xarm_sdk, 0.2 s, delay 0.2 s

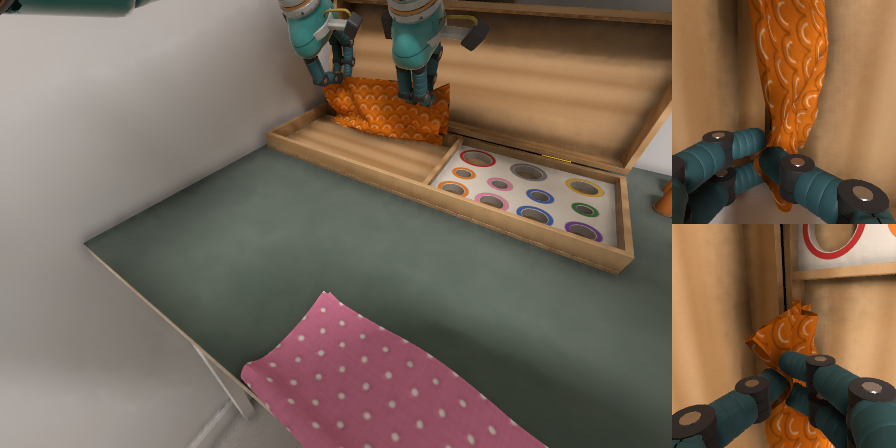R 696 -40 108, 54 -26 -80, -73 33 -60, 0, tips 0 -7 147, 12 5 148, -12 6 148. L 751 114 102, 53 -23 -81, -74 33 -58, 0, tips 0 -7 142, 12 -19 145, -12 -18 145. Base. Head 10 42. Camera 190 15 263, 73 13 -67, 18 -98 0
right.set_servo_cartesian([695.9, -40.3, 108.5, -143.3, -0.7, -114.8])
right.set_gripper_position(0)
right.move_thumb(0.0, -6.6, 146.8)
right.move_index(11.5, 4.8, 147.9)
right.move_middle(-11.5, 6.0, 148.2)
left.set_servo_cartesian([750.5, 113.9, 102.1, -144.6, 0.5, -113.9])
left.set_gripper_position(0)
left.move_thumb(0.0, -6.6, 141.5)
left.move_index(11.5, -19.2, 145.1)
left.move_middle(-11.5, -18.3, 145.2)
base.move(0.0, 0.0, 0.0)
head.move(10.1, 42.0)

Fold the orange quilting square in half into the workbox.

right.set_servo_cartesian([675.0, -30.6, 80.6, -150.0, -0.4, -114.5])
right.set_gripper_position(1)
right.move_thumb(0.0, 6.2, 141.0)
right.move_index(11.5, -4.8, 143.9)
right.move_middle(-11.5, -4.3, 143.6)
left.set_servo_cartesian([727.8, 124.4, 75.3, -151.7, 0.4, -114.0])
left.set_gripper_position(1)
left.move_thumb(0.0, -9.4, 140.0)
left.move_index(11.5, -15.5, 144.1)
left.move_middle(-11.5, -15.1, 144.2)
